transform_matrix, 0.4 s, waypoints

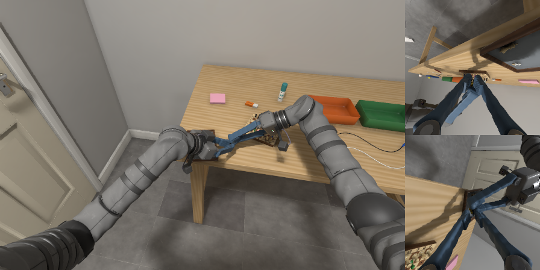R 630 19 80, -13 82 -56, -46 45 76, 10. L 608 34 65, 59 -59 -56, 70 71 0, 6. Camera 99 17 629, 68 15 -71, 21 -98 0
right matrix: -0.878 -0.463 -0.126 0.630 -0.356 0.452 0.818 0.019 -0.321 0.763 -0.561 0.080; gripper: 0.010
left matrix: -0.395 0.704 0.591 0.608 0.391 0.710 -0.585 0.034 -0.831 0.000 -0.556 0.065; gripper: 0.006

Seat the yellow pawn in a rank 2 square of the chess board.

right matrix: -0.877 -0.463 -0.126 0.630 -0.356 0.453 0.817 0.019 -0.321 0.762 -0.563 0.079; gripper: 0.006
left gripper: 0.008
